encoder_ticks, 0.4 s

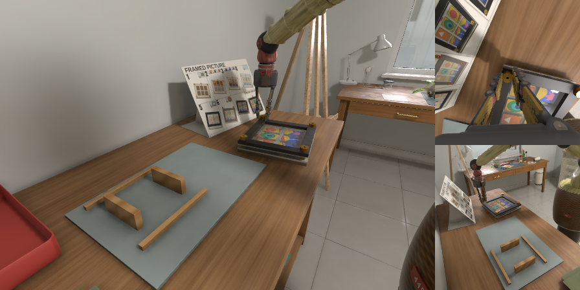R joints 49 52 18 48 0 62 -144, 545 -601 911, 0 0 -100, -100 -8 0, 23. Torso joints 247. Base. Camera 490 336 1218, 24 -86 -44, -97 -26 -1
2611,2645,2252,2589,2048,2753,408,23,247,0,0,2048

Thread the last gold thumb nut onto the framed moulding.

2612,2648,2251,2588,2050,2753,685,19,247,0,0,2048
